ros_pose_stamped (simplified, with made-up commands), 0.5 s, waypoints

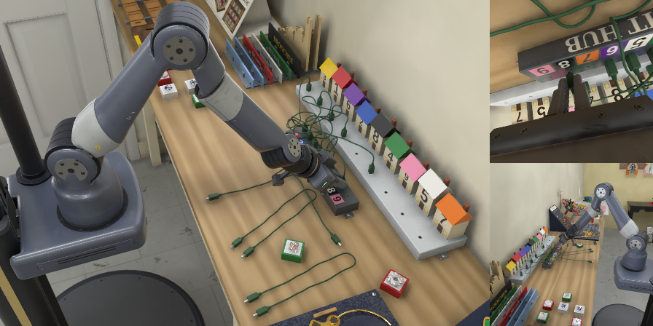R 631 -131 906, 73 2 -69, -2 100 0, 11. Base. Camera 117 -913 1848, 24 68 -70, 94 -33 0
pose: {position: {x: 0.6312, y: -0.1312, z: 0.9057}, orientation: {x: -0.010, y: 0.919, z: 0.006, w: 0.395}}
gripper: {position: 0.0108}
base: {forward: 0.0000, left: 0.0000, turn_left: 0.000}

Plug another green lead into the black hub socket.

pose: {position: {x: 0.6307, y: -0.1311, z: 0.8938}, orientation: {x: -0.009, y: 0.921, z: 0.005, w: 0.389}}
gripper: {position: 0.0000}
base: {forward: 0.0000, left: 0.0001, turn_left: 0.000}
